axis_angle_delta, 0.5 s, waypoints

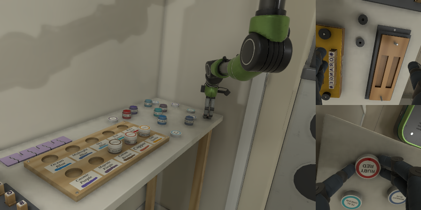R 278 -488 17, 0 1 -100, -42 91 1, 37, tips 0 -29 146, 12 24 147, -12 25 146. L 409 640 118, -7 -8 -99, -100 -5 7, 126, tips 0 75 145, 12 -74 147, -12 -74 147. Base. Camera -63 523 378, 49 -81 -31, -84 -54 8

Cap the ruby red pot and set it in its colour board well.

right position: 0.6 1.0 3.8; rotation: 0.85 0.15 0.50 1.0; gripper: 2.0; thumb: 0.0 1.2 -0.3; index: 0.0 -0.9 -0.2; middle: 0.0 -0.8 -0.2
left position: 0.0 0.0 0.0
base: 0.0 0.0 0.0
